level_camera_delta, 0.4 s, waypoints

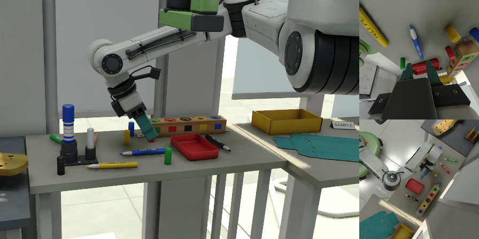R -55 352 1012, 50 85 17, -26 -4 96, 37. Camera 420, 2 30 95, 100 -7 0

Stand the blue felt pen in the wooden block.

R482520501497492496500
